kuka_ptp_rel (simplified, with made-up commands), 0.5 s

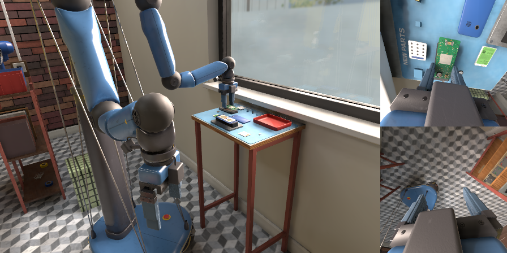R joints 32 16 98 0 -114 -32, 453 -450 111, 0 0 -100, 0 -100 0, 94. L joints 45 5 98 0 -104 -81, 355 488 37, 0 0 -100, -59 -80 0, 41. Torso joints 737. Base. Camera 694 -839 495, -37 84 -39, 93 38 -6

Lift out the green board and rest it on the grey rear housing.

L: PTP_REL {A1 0.00, A2 -0.26, A3 -1.21, A4 0.00, A5 1.47, A6 0.01}
L: GRIP(37.4)
